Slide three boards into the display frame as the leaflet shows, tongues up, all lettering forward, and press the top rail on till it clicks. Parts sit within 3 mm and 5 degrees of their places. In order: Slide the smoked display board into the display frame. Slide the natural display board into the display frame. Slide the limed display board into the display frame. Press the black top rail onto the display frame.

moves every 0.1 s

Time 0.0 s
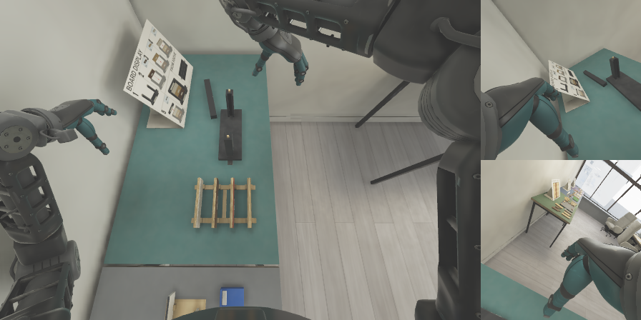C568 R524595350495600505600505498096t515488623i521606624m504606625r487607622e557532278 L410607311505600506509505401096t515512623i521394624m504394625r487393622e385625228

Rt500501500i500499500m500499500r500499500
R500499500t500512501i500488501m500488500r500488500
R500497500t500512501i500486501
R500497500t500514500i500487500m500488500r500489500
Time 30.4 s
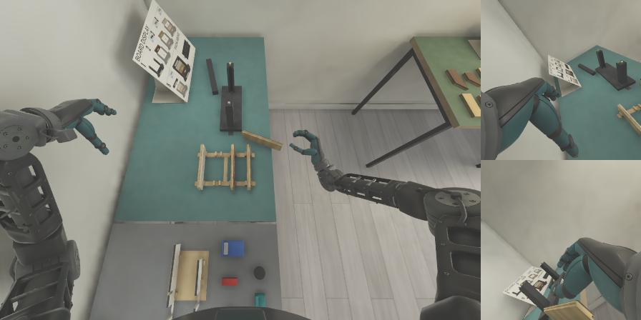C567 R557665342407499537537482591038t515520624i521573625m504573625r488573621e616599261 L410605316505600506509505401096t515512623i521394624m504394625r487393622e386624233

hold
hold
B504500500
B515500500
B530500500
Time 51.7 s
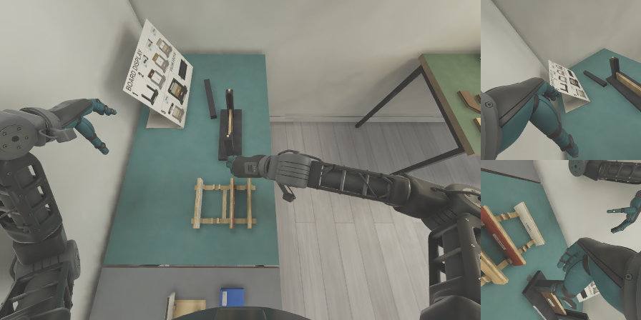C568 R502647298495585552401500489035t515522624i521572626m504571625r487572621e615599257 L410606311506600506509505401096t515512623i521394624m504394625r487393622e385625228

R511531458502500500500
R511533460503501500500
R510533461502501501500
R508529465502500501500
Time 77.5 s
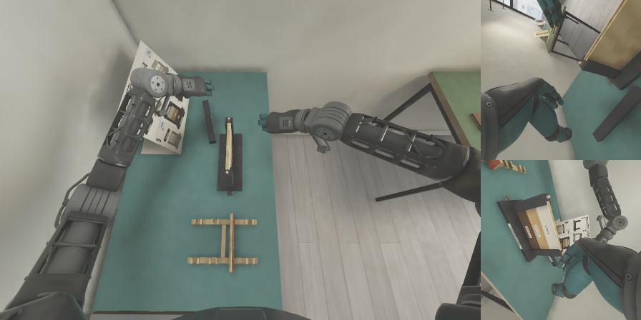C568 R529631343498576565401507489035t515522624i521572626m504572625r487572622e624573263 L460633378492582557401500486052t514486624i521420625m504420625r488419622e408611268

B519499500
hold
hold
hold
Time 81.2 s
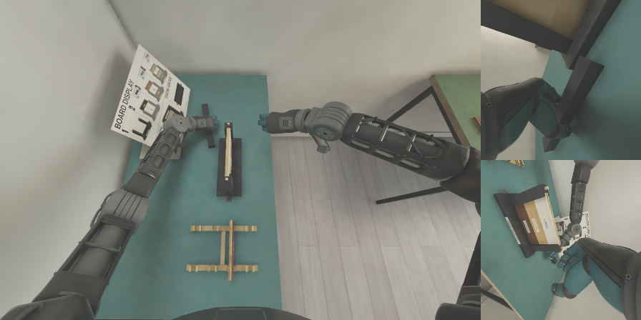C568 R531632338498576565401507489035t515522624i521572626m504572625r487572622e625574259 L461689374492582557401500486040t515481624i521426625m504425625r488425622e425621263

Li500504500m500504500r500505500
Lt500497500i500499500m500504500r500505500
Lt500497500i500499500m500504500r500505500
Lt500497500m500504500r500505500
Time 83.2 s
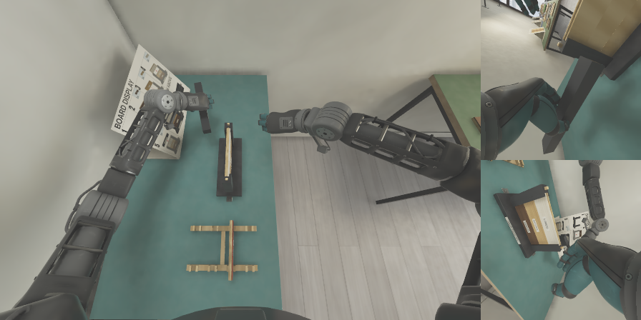C568 R531632338498576565401507489035t515522624i521572626m504572625r487572622e625574259 L461650373492582557401500486027t516472624i520430625m504431625r487436621e412617262

L509453484499502499500
L516464471499504499500
L522479460500505500500
L525491454500505500500
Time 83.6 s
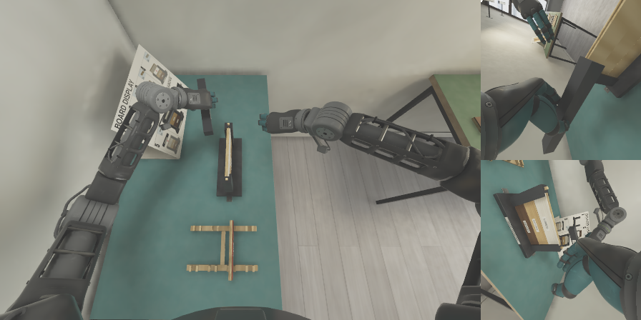C568 R531632338498576565401507489035t515522624i521572626m504572625r487572622e625574259 L469637360495582557400500492027t516472624i520430625m504431625r487436621e406617258

L526497451499505500500
L526498451499506500500
L526497452500506499500
L526498452500506499500
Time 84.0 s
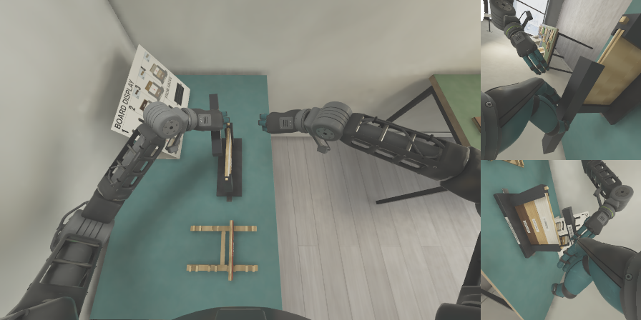C568 R531632338498576565401507489035t515522624i521572626m504572625r487572622e625574259 L480635338500582557400500500027t516472624i520430625m504431625r487436621e402622250

L526498452499506500500
L525498455499505500500
L519502466499504500500
L512507478
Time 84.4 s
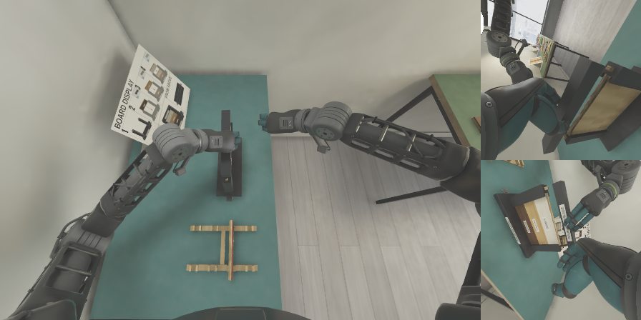C568 R531632338498576565401507489035t515522624i521572626m504572625r487572622e625574259 L490636321504582557400500507027t516472624i520430625m504431625r487436621e401625244

L505505490500501500500
L502502497
L500500500t500483495i500511497
hold
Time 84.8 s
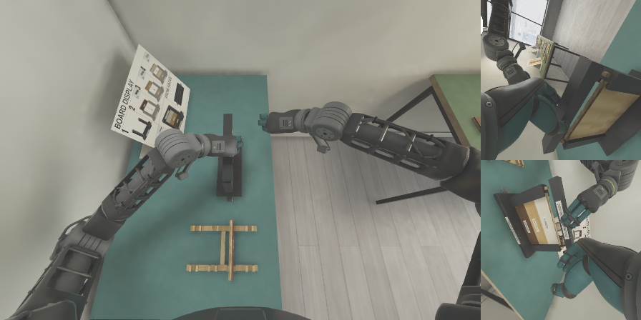C568 R531632338498576565401507489035t515522624i521572626m504572625r487572622e625574259 L491637319504582557400500507027t516472624i521430625m504431625r487436621e401626242

L499501500
L497507501499502500500
L496513501499503501500
L498509501
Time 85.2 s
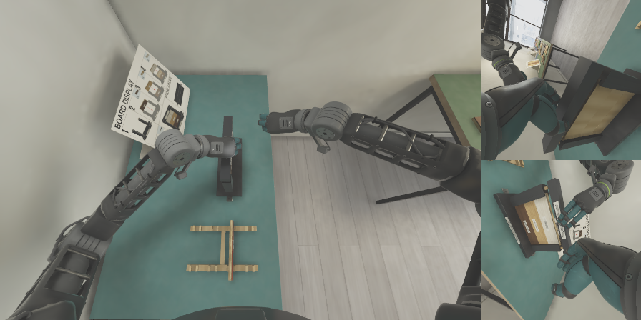C568 R531632338498576565401507489035t515522624i521572626m504572625r487572622e625574259 L489640319505583556400499510027t516472624i521430625m504431625r487436621e400626241

hold
hold
hold
L500501500
L500502500501499500500
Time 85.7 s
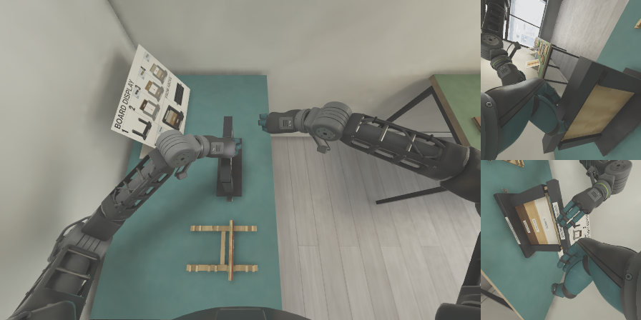C568 R531632338498576565401507489035t515522624i521572626m504572625r487572622e625574259 L489641320505583556400499509027t516472624i521430625m504431625r487436621e400626241

L500504500
L500505500
L500507500
L500507500
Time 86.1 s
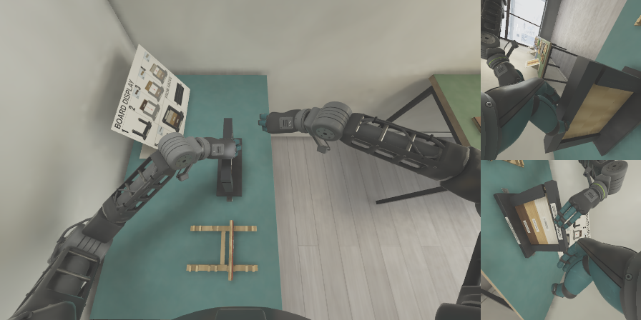C568 R531632338498576565401507489035t515522624i521572626m504572625r487572622e625574259 L489644320504582556400499509027t516472624i521430625m504431625r487436621e400626240

L500505499
hold
L500501500500499500500
hold
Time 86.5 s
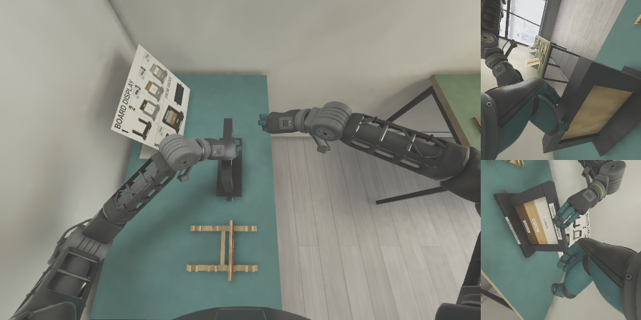C568 R531632338498576565401507489035t515522624i521572626m504572625r487572622e625574259 L489644320504582557400500508027t515472624i521430625m504431625r487435621e400627240

L500500500500500500500
L500501500t500478493i500513497m501508498r500502500
L500502500t503464484i500521493m501512495r500504499
L500503500t504458479i499525491m501514494r501505499
L500506500t504458479i499526491m500515495r501506498
L500508500
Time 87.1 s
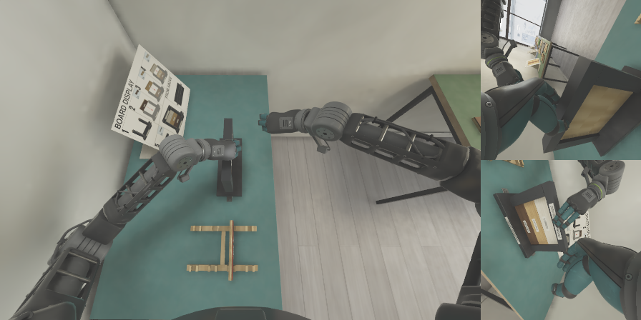C568 R531632339498576565401507489035t515522624i521572626m504572625r487572622e625574259 L490644320505582557400500508025t515471624i520431625m504431625r487435621e400627239

L500511500
L500513500t505458479
Lt506457478m501514495
L500512500
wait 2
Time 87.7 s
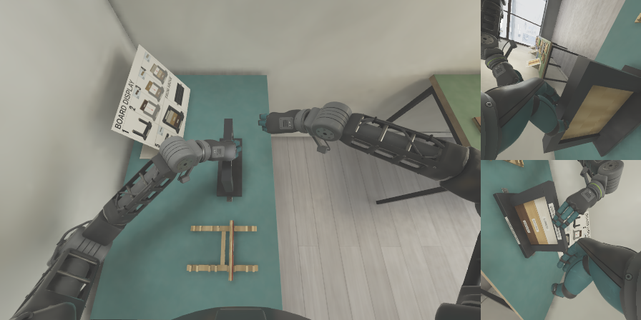C568 R531632339498576565401507489035t515522624i521572626m504572625r487572622e625574259 L490645320505581558400500508025t515471624i521431625m504431625r487436621e399627238

L500507500
L500502500
L500499500
L500497500
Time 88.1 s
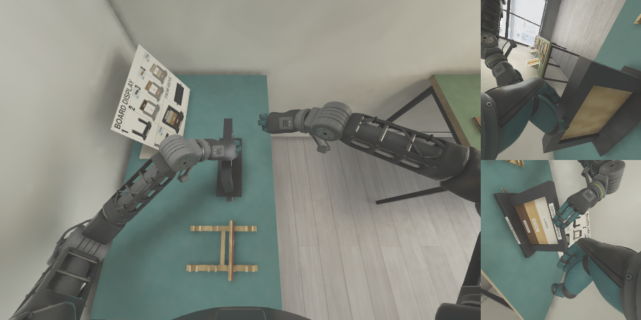C568 R531632339498576565401507489035t515522624i521572626m504572625r487572622e625574259 L489644319504582557400500508025t515471624i521431625m504431625r488435621e399627239

hold
L500497500
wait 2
L500498500t502477492i500514497m500508498r500503499
Lt499500500i500501500m500501500r499500500
Lt500502500i500498500m500498500r500498500
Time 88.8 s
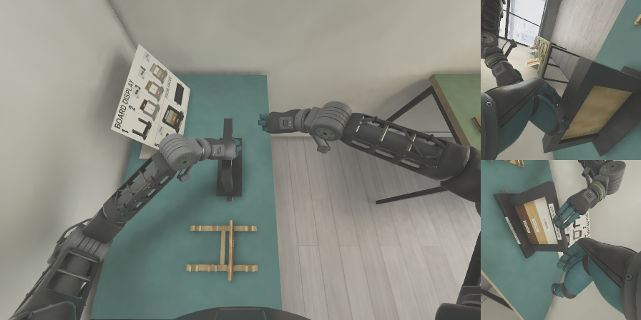C568 R531632338498576565401507489035t515522624i521572626m504572625r487572622e625574259 L490644320504582556400499508026t516472624i521430626m504431625r488435621e400626240

Lt500503500i500496500m500496500r500495500
Lt500512500i500490500m500490500r501487500
Lt499515500i500489500m500490500r500487500
Lt499510500i500496500m500495500
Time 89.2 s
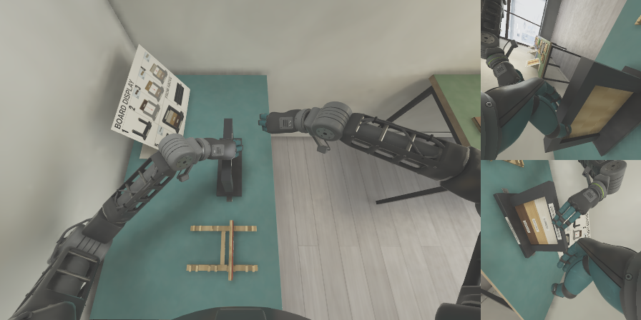C568 R531632338498576565401507489035t515522624i521572626m504572625r487572622e625574259 L490644320504582557400500508048t515484624i521420626m504421626r488424621e399626240

Lt500503500
Lt500499500
hold
L500493500
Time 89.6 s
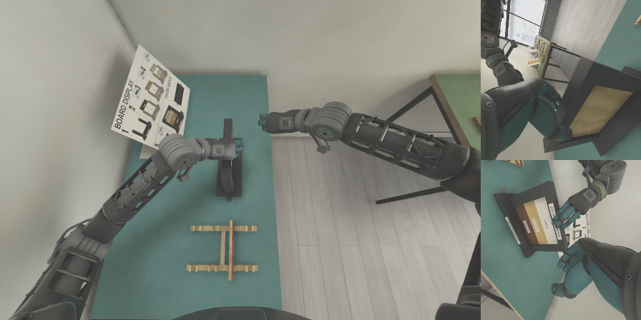C568 R531632338498576565401507489035t515522624i521572626m504572625r487572622e625574259 L489644319504582557400500508051t515486624i521420626m504420626r488420621e399626240

L500481500
L500468496e501496509
L499458489e500494510
L499453482
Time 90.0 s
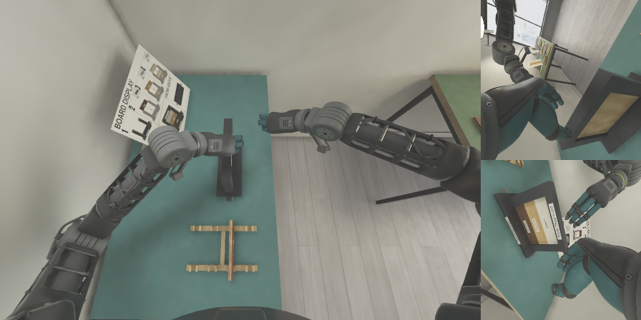C568 R531632338498576565401507489035t515522624i521572626m504572625r487572622e625574259 L489631317504582557400500508051t515486624i521420626m504420626r488420621e399624243

L498454477
L499461477
L499471482
L499482489
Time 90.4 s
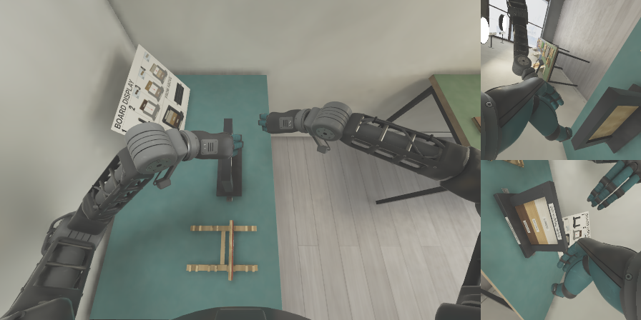C568 R531632338498576565401507489035t515522624i521572626m504572625r487572622e625574259 L489613307504582557400499508051t515486624i521420626m504420626r488420621e398621248

hold
L500499499
hold
hold
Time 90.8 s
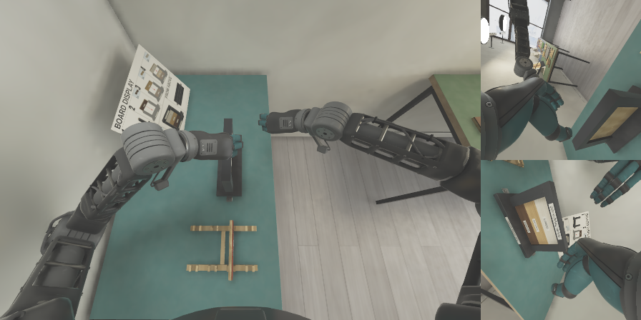C568 R531632338498576565401507489035t515522624i521572626m504572625r487572622e625574259 L489612307504582557400499508051t515486624i521420626m504420626r488420621e398620248

hold
hold
hold
hold
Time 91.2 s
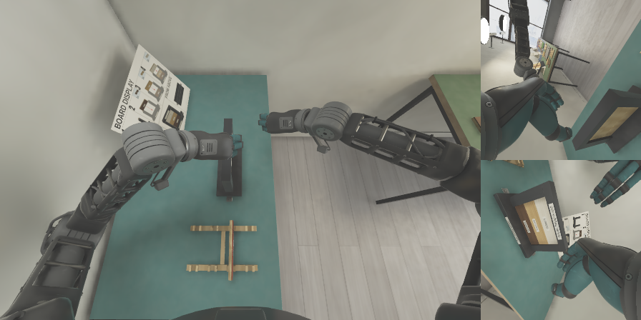C568 R531632338498576565401507489035t515522624i521572626m504572625r487572622e625574259 L489612307504582557400499508051t515486624i521420626m504420626r488420621e398620248

done
